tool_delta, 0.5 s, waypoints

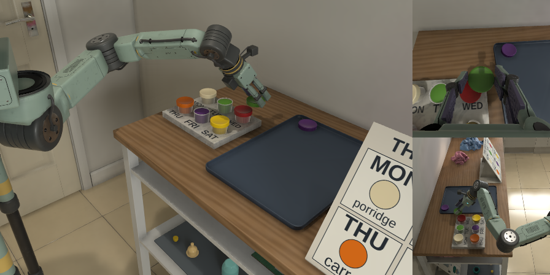R 148 516 1043, 50 77 39, 61 0 -79, 55. Base. Camera 629, 0 54 84, 100 0 0

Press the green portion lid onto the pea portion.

R470398493510499488488 B501500500
